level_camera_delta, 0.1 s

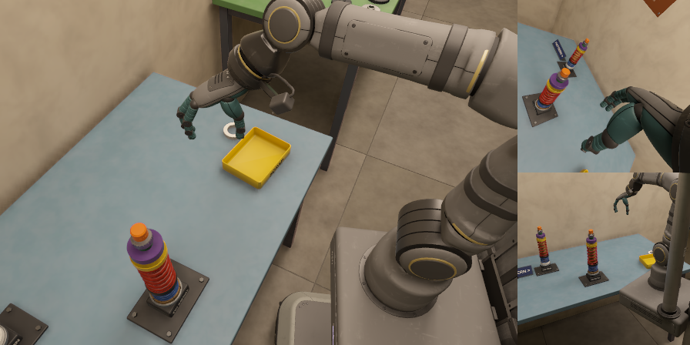R -54 433 407, 0 100 0, -100 0 4, 64, tips 13 0 105, 20 75 105, 5 78 105. Base. Camera 852, 3 80 60, 100 -4 0

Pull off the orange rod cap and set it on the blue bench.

R462532459500491500495t500502500i500499500m500497500 B500500500
